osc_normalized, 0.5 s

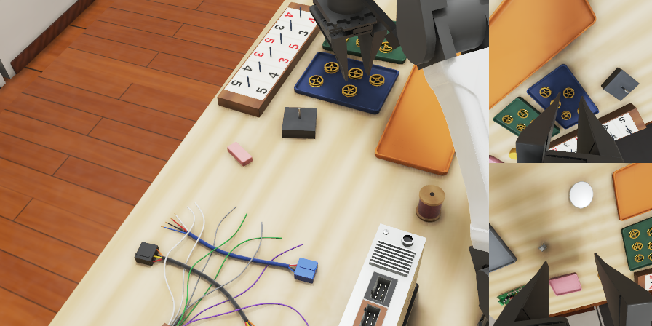R 397 -296 118, -2 1 -100, -2 100 1, 75. L 397 54 66, -1 1 -100, 62 79 0, 32. Camera 73 672 654, 46 -48 -75, -80 -59 -10

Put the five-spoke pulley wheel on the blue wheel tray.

[0.000, 0.000, 0.000, 0.000, 0.000, 0.000, -1.00, -0.091, 0.064, 0.218, -0.010, -0.013, -0.001, 0.14]
